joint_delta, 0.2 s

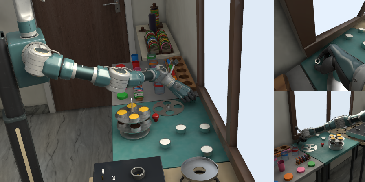R joints 67 14 -86 48 21 -66 142, 784 -137 830, 58 15 -80, 26 -97 1, 10, tips 15 28 124, 16 62 125, 6 44 75, -10 40 66, -21 39 60. Torso joints 703. Base. Camera 23 -1631 1745, 26 85 -46, 94 -34 -9

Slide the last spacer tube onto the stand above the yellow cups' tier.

R500500500500500500500490t501512497i501490497m500500497r500500497l500500497
